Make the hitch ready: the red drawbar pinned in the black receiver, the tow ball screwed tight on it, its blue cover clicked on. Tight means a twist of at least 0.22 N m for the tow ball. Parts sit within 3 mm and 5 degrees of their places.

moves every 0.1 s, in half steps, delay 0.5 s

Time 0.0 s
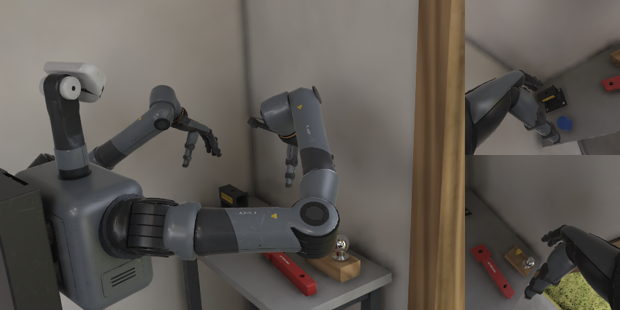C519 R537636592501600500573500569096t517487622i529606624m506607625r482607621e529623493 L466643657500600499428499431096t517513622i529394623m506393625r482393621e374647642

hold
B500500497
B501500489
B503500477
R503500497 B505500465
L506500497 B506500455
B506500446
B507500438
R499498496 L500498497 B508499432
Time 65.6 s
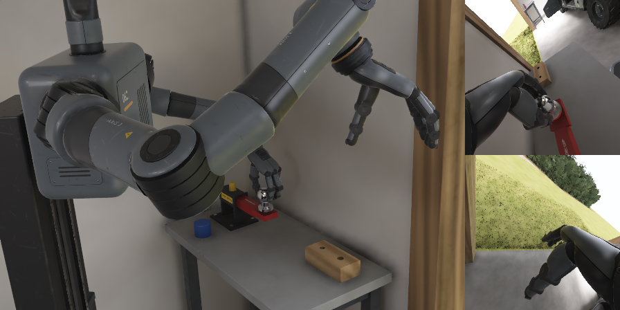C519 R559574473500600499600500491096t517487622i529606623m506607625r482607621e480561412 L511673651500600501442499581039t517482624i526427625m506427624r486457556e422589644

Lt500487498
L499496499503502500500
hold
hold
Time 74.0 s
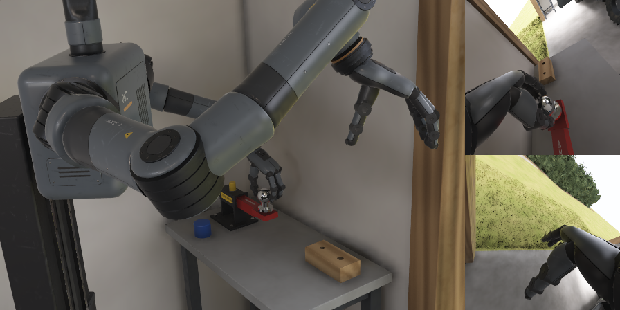C519 R559574472500600499600500491096t517487622i529606623m506607625r482607621e480561412 L512673651498600501418498558047t517487624i526423625m506423625r486458557e421584646

L500500500503424497500r500500501
L501502501501406499500
L503502500503392500500r500500501
L503502500503386500500e553608378
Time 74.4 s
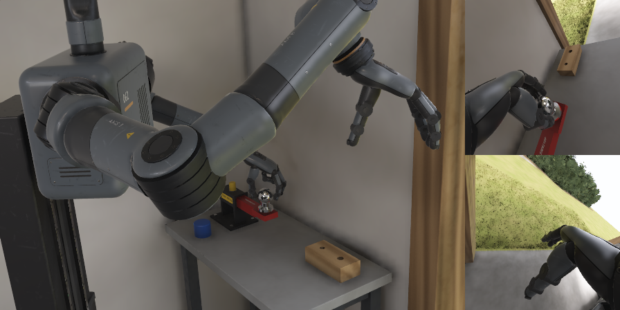C519 R559574472500600499600500491096t517487622i529606623m506607625r482607621e480561412 L512674651498600500400498510048t517486624i526422625m506422625r487459563e411584643

L501502501503386500500
L500502500503386500500e594564419
L500500500503388500500e601542448
L500500500503388503500e607526474
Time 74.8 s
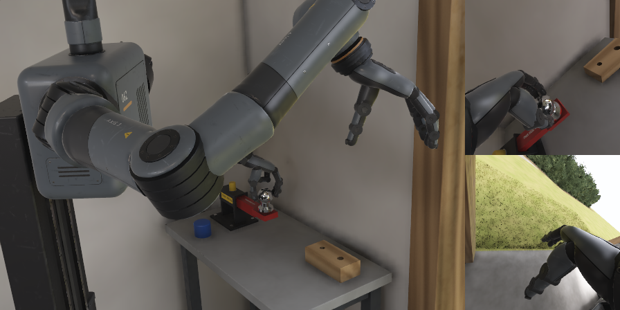C519 R559574472500600499600500491096t517487622i529606623m506607625r482607621e480561412 L512673651499600499414499450047t516485624i526422625m506422625r487460565e404608622

L500500500503388503500r500500501e609512495
L500500500501388501500e613504493
L499498501501390501500
L499498499501396501500
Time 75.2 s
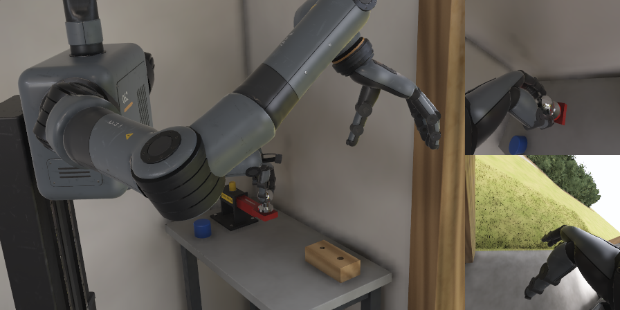C519 R559574472500600499600500491096t517487622i529606623m506607625r482607621e480561412 L512673651500600499480500402047t516485624i526422625m506422625r487460566e419627600

L500496500501402501500e621480459
L497498500501404501500e638464442
L497502494500406503500e640448449
L500504489500436503500e593456474
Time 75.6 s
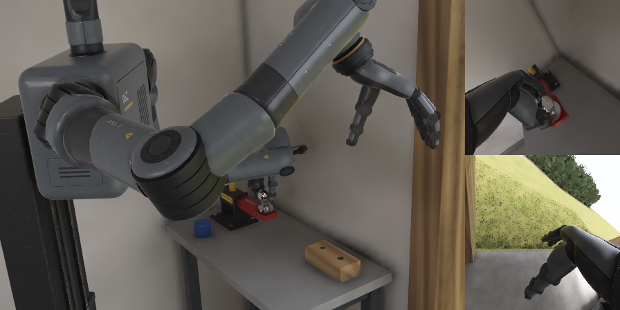C519 R559574472500600499600500491096t517487622i529606623m506607625r482607621e480561412 L512674652500600500558500419047t516485624i526422625m506422625r487460566e441631596

L500502492500476503500e537480491
hold
hold
hold
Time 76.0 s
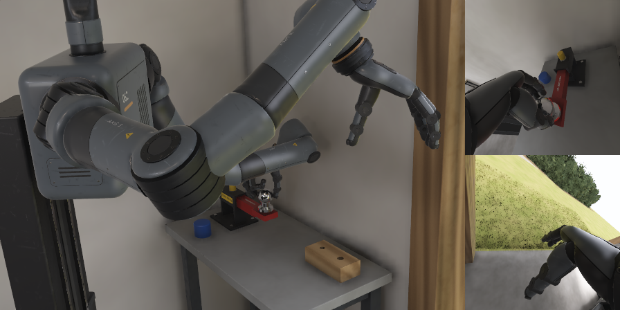C519 R559574472500600499600500491096t517487622i529606623m506607625r482607621e480561412 L512673653501600501598499479048t516486624i526422625m506421625r487460567e467626588

hold
L503500500501506501500i500504500m500505500
L500500500501516501500t500499500i500505500
L499500501500550500500t500498500i500501500m500501500
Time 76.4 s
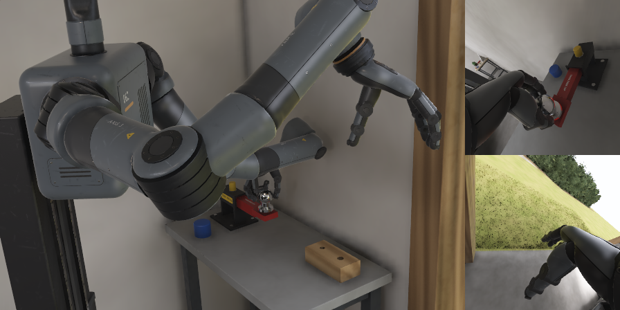C519 R559574472500600499600500491096t517487622i529606623m506607625r482607621e480561412 L512673652500600500600500498047t516486624i526422625m506421625r487460567e479621584

L499500501499584501500t501487498i500504499m500504498r500500499
L499498501499604501500t502473494i499511498m500510496r500500497e401544478
L500498500500610500500t503462488i499518496m500517494e380542491
L499496501500610500500t502465489i499516496m500516495r500500497e362534518
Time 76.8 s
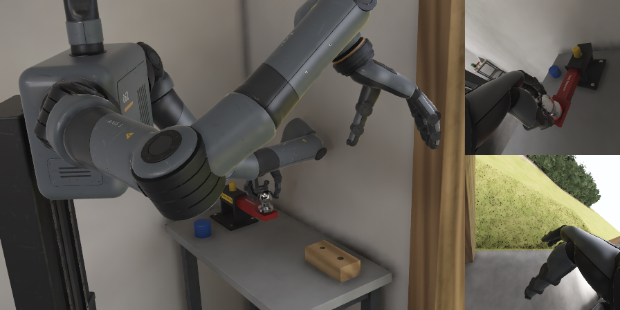C519 R559574472500600499600500491096t517487622i529606623m506607625r482607621e480561412 L512673652499600501600501497046t516486624i526423625m506422625r487460567e479621584

L500494503500610500500t502468491r500500497e345518561
L500496503500612500500t502472492i499514497m500514496r500500497e340496586
L500496500497612500500t503476494i499511498m500511497r500500497e358480576
L500496500497614500500t502481496i499508499m500508498r500500497
